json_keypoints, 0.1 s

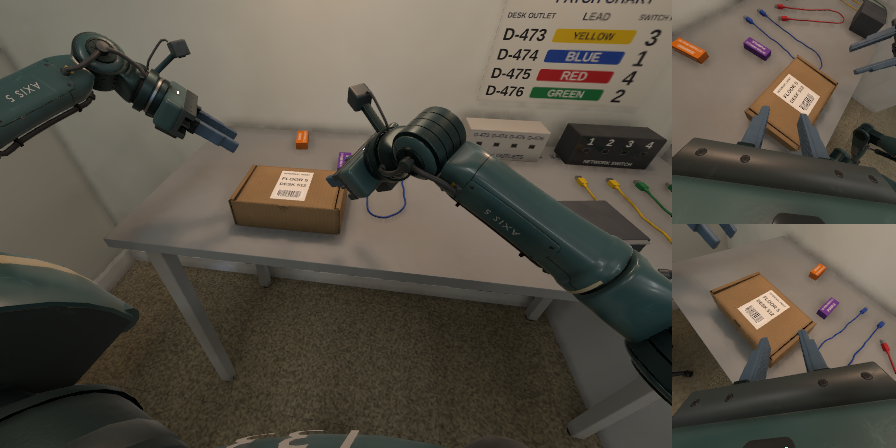R 512 233 144, 42 70 -58, 90 -26 34, 40. L 487 458 164, 52 -53 -67, -70 -71 2, 40. Base. Camera 104 38 413, 67 34 -65, 46 -89 0
{"right": {"points": [461.2, 149.3, 212.9, 484.8, 241.0, 133.3, 539.1, 225.1, 153.8]}, "left": {"points": [424.8, 522.1, 244.8, 465.6, 437.2, 164.8, 507.9, 479.7, 163.7]}, "base": [0.0, 0.0, 0.000]}

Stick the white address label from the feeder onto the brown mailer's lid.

{"done": true}
